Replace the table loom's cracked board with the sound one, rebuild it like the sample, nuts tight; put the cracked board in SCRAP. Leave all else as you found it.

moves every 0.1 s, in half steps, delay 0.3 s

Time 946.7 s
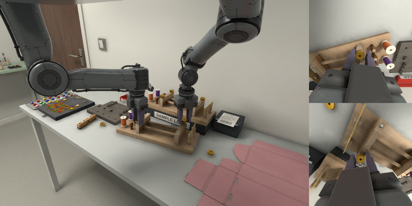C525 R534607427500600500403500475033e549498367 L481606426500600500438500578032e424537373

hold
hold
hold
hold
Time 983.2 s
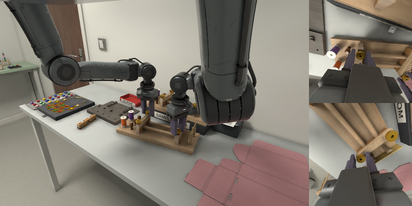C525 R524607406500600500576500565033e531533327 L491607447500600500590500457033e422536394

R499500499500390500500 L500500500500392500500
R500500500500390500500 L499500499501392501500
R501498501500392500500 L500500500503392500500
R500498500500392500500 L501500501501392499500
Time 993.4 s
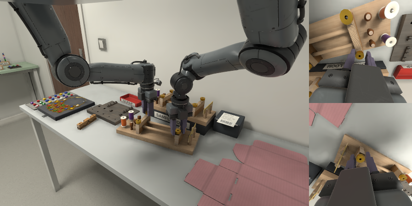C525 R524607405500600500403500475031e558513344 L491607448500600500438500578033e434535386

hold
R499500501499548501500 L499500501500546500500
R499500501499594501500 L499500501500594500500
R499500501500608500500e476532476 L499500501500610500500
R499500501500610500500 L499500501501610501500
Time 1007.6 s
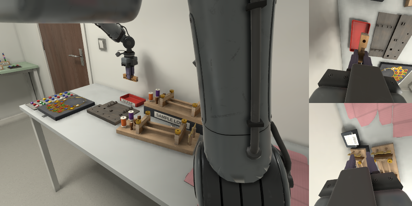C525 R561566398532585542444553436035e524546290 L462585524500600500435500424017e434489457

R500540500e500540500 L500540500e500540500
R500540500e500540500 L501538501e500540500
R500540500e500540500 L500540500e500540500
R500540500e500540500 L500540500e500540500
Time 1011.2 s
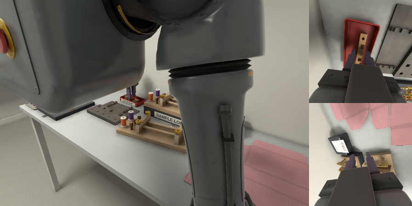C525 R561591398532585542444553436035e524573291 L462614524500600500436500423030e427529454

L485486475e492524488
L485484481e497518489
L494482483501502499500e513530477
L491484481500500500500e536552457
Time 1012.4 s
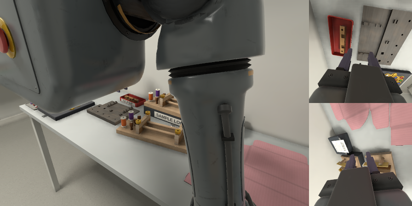C525 R561591398532585542444553436035e524573291 L448598508501600501436501423050e437554429

hold
hold
hold
hold
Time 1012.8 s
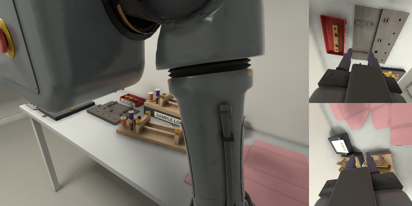C525 R561591398532585542444553436035e524573291 L445596503500600500436500423050e437560421

hold
hold
hold
hold
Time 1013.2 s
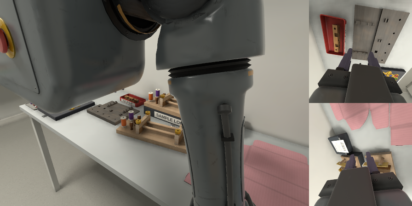C525 R561591398532585542444553436035e524573291 L445596503500600500436500423050e437560421

hold
hold
hold
hold
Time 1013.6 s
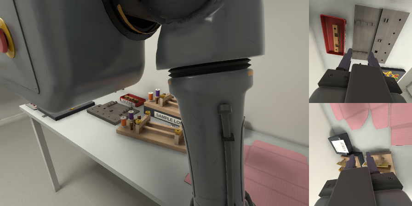C525 R561591398532585542444553436035e524573291 L445596503500600500436500423050e437560421

done
